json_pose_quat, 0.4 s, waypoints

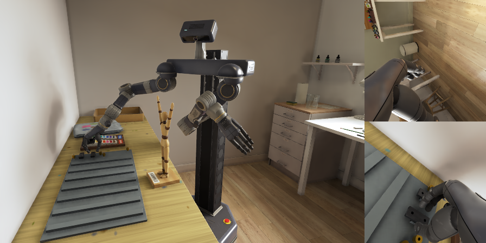R 502 -365 50, 2 -1 -100, 83 -55 3, 28, tips 16 26 125, 24 69 126, 6 69 125, -10 40 66, -22 39 60. L 199 342 186, -70 29 -65, -58 -76 29, 96, tips 15 12 123, 21 -106 124, 4 -106 125, -13 -107 122, -28 -104 102. Base. Camera 1054 718 533, -74 -61 -27, -64 77 1
{"right": {"position": [0.502, -0.365, 0.050], "rotation": [0.012, 0.880, 0.474, 0.007], "gripper": 0.028, "thumb": [0.016, 0.026, 0.125], "index": [0.024, 0.069, 0.126], "middle": [0.006, 0.069, 0.125], "ring": [-0.010, 0.040, 0.066], "little": [-0.022, 0.039, 0.060]}, "left": {"position": [0.199, 0.342, 0.186], "rotation": [0.000, 0.840, -0.346, -0.418], "gripper": 0.096, "thumb": [0.015, 0.012, 0.123], "index": [0.021, -0.106, 0.124], "middle": [0.004, -0.106, 0.125], "ring": [-0.013, -0.107, 0.122], "little": [-0.028, -0.104, 0.102]}, "base": [0.000, 0.000, 0.000]}

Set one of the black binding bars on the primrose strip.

{"right": {"position": [0.504, -0.368, 0.035], "rotation": [0.012, 0.878, 0.478, 0.007], "thumb": [0.015, 0.026, 0.125], "index": [0.023, 0.068, 0.126], "ring": [-0.011, 0.040, 0.066], "little": [-0.021, 0.039, 0.060]}}
